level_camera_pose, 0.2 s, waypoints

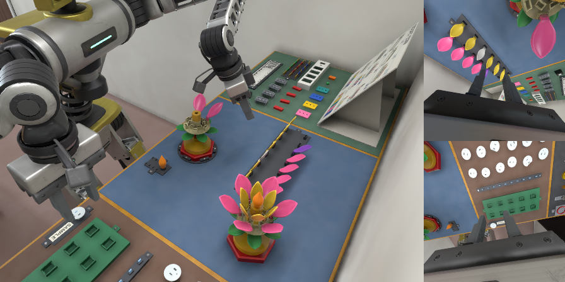R -209 396 296, 0 100 0, -57 0 -82, 38. L 99 459 648, 41 91 5, -11 -1 99, 38. Base. Camera 633, 1 66 75, 100 -1 0
R448599324500600500443500418038 L525615412541591505489499599038 B500500500

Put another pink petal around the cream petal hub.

L538620402540591492519500598038
